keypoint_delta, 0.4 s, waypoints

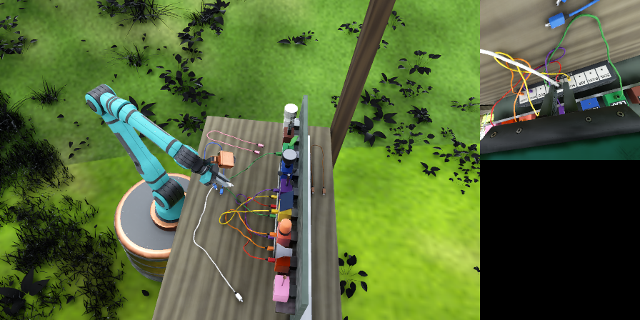R -45 1247 892, 74 67 -11, 21 -7 98, 13. Base. Camera 2198, 1 77 64, 100 -2 0

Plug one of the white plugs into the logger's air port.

R575517545504499517499501492
